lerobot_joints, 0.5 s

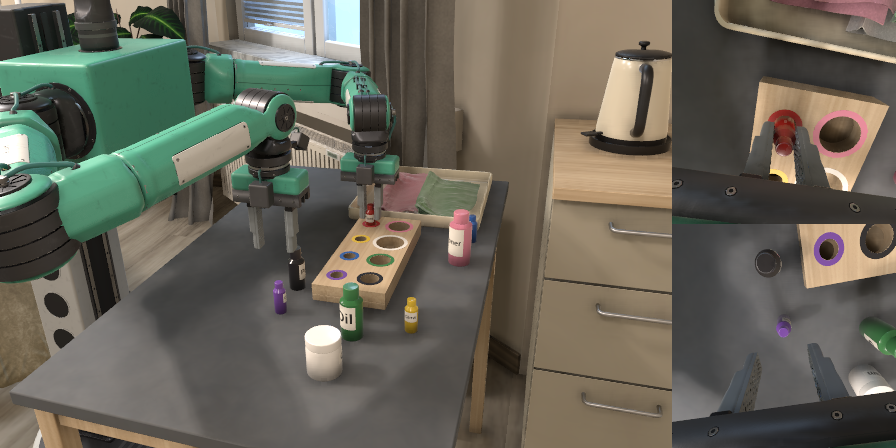R joints 88 51 -81 121 -87 97 -19, 485 -207 933, 0 1 -100, 100 -1 0, 46. L joints 82 33 -84 104 83 -93 -20, 559 109 860, 0 0 -100, 100 0 0, 20. Torso joints 539. Base. Camera 863 -1016 1355, -29 87 -41, 95 31 -4
{"right_j1.pos": 88.5, "right_j2.pos": 50.5, "right_j3.pos": -80.9, "right_j4.pos": 120.8, "right_j5.pos": -86.7, "right_j6.pos": 97.0, "right_j7.pos": -19.3, "right_grip.pos": 42, "left_j1.pos": 81.6, "left_j2.pos": 33.0, "left_j3.pos": -83.7, "left_j4.pos": 104.1, "left_j5.pos": 83.4, "left_j6.pos": -93.3, "left_j7.pos": -19.6, "left_grip.pos": 18, "t1.pos": 539.1, "forward.pos": 0.0, "left.pos": 0.0, "turn_left.pos": 0.0}

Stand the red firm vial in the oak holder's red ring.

{"right_j1.pos": 88.4, "right_j2.pos": 50.5, "right_j3.pos": -81.0, "right_j4.pos": 120.7, "right_j5.pos": -86.7, "right_j6.pos": 97.0, "right_j7.pos": -19.4, "right_grip.pos": 42, "left_j1.pos": 80.8, "left_j2.pos": 33.0, "left_j3.pos": -84.1, "left_j4.pos": 103.9, "left_j5.pos": 82.6, "left_j6.pos": -92.6, "left_j7.pos": -19.8, "left_grip.pos": 14, "t1.pos": 539.0, "forward.pos": -0.1, "left.pos": 0.1, "turn_left.pos": 0.0}
